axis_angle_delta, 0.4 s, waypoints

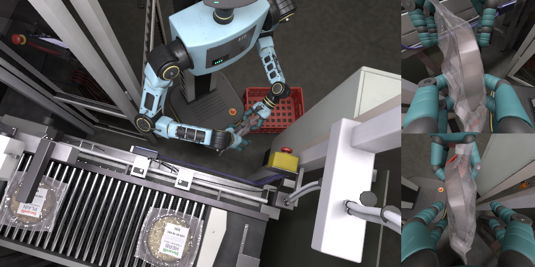R 375 -67 798, 3 52 -86, 98 17 13, 81, tips 19 -51 131, 19 47 132, -19 47 132, -19 -48 132. L 343 5 758, 22 -79 -57, -98 -17 -13, 6, tips 18 7 127, 19 -15 129, -19 -7 130, -19 14 126. Camera 525 -363 2010, -20 12 -97, 49 87 1

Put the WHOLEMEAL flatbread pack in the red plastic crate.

right position: -0.1 -0.6 1.0; rotation: 0.12 -0.21 -0.97 0.1; gripper: 8.6; thumb: 0.0 -0.1 0.0; index: 0.0 0.4 -0.1; middle: 0.0 0.4 -0.1; ring: 0.0 -0.4 -0.1
left position: -0.1 0.7 -1.0; rotation: -0.95 -0.21 -0.21 0.4; gripper: 0.0; thumb: 0.0 -2.5 -1.5; index: 0.0 3.8 -2.7; middle: 0.0 4.2 -3.7; ring: 0.0 -3.3 -2.1
